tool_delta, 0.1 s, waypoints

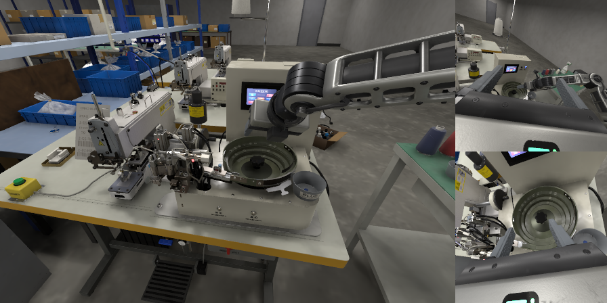R 88 241 442, -13 72 68, 99 16 2, 70. L -159 -63 231, 70 7 71, 71 -10 -70, 110. Camera 1262, 0 56 83, 100 0 0

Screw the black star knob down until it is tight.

R500500498501500500500 L500500500500500500500
